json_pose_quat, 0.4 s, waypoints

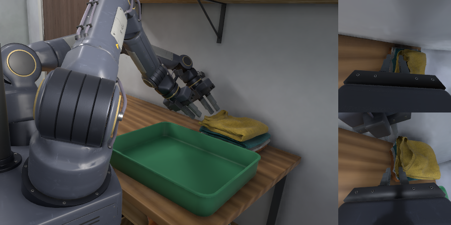R 618 32 90, 69 -31 -65, 7 -87 49, 22. L 745 45 88, 36 -58 -73, 6 -77 64, 22. Base. Camera -114 -596 392, 66 69 -30, 74 -67 8
{"right": {"position": [0.618, 0.032, 0.090], "rotation": [0.223, 0.900, 0.125, 0.352], "gripper": 0.022}, "left": {"position": [0.745, 0.045, 0.088], "rotation": [0.329, 0.926, 0.089, 0.160], "gripper": 0.022}, "base": [0.000, 0.000, 0.000]}

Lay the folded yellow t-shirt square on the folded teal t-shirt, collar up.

{"right": {"position": [0.609, 0.036, 0.109], "rotation": [0.201, 0.906, 0.117, 0.353], "gripper": 0.026}, "left": {"position": [0.740, 0.052, 0.108], "rotation": [0.307, 0.934, 0.086, 0.162], "gripper": 0.023}}
